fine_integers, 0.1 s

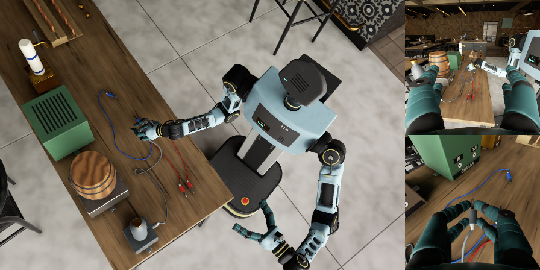R 413 -477 100, 30 -74 -60, -92 -38 1, 4, tips 19 -10 131, 19 10 131, -19 14 132, -19 -13 132. L 472 142 406, -15 -99 -7, -99 15 -2, 112, tips 19 66 131, 19 -66 131, -19 -66 131, -19 66 131. Base. Camera 869 61 1683, -37 -17 -91, -64 76 12
41331,-47673,10047,20258,-13463,10103,444,1852,-1039,13125,1857,1025,13117,-1857,1407,13212,-1857,-1350,13221,47207,14192,40571,11325,-13435,10778,11170,1858,6611,13103,1857,-6616,13100,-1857,-6616,13100,-1857,6615,13100,0,0,0

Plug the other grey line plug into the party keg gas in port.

42850,-44736,10010,21999,-11666,10944,504,1852,-1074,13113,1857,1077,13105,-1857,-293,12412,-1857,350,12421,47210,14181,40568,11326,-13430,10790,11170,1858,6612,13103,1857,-6616,13100,-1857,-6616,13100,-1857,6616,13100,-3,5,2
